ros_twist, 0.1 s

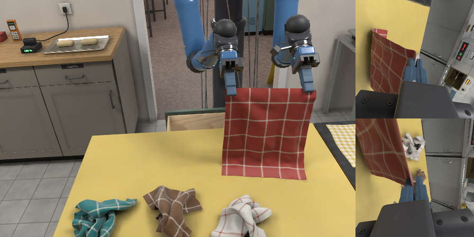R 614 -83 1066, 77 0 -64, 64 0 77, 6. L 614 153 1064, 77 0 -64, 64 -1 77, 2. Base. Camera 1492 -210 1547, -84 -4 -54, -1 100 -7

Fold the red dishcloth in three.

right_twist: {linear: {x: -0.133, y: 0.002, z: -0.097}, angular: {x: 0.00, y: 0.00, z: 0.00}}
right_gripper: {position: 0.007}
left_twist: {linear: {x: -0.139, y: -0.002, z: -0.100}, angular: {x: 0.00, y: 0.00, z: 0.00}}
left_gripper: {position: 0.000}
cmd_vel: {linear: {x: 0.000, y: 0.000}, angular: {z: 0.00}}
